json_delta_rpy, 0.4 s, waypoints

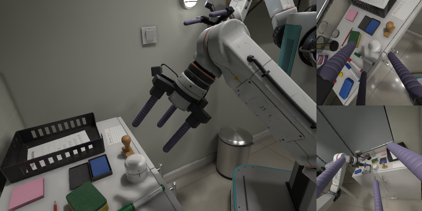R 455 138 374, 49 87 -7, 83 -44 33, 116. L 513 516 163, 59 18 -78, 5 -98 -19, 90. Camera 368 868 407, 32 -85 -42, -95 -32 -7

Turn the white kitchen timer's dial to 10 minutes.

{"right": {"position": {"x": 0.8, "y": -0.6, "z": -0.1}, "rotation": {"roll": 0.1, "pitch": 0.0, "yaw": 0.0}}, "left": {"position": {"x": 51.4, "y": -6.9, "z": -57.9}, "rotation": {"roll": 2.3, "pitch": 12.2, "yaw": 1.0}}}
